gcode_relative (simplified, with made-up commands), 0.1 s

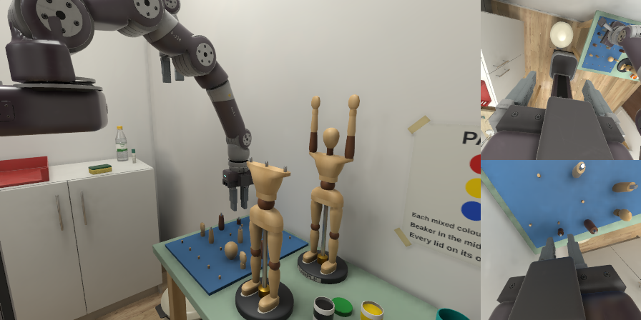R 509 -119 75, -1 0 -100, -98 19 1, 27. L 401 105 490, 0 0 -100, 0 -100 0, 94. Base. Camera 24 -757 400, 60 77 -21, 79 -61 0

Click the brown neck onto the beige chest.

T1 G91 G1 X0.0 Y-0.7 Z-2.1
